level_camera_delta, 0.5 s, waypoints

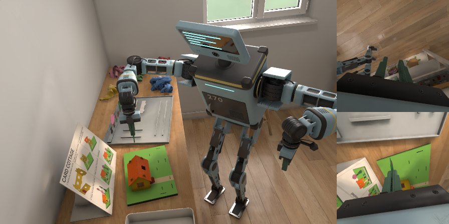R -287 891 1115, 1 98 -20, 99 1 10, 2. L 431 884 798, 0 100 0, -60 0 -80, 30. Base. Camera 1036, -6 57 82, 100 10 0

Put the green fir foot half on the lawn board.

R571522449500491500498 L500500500 B500500500
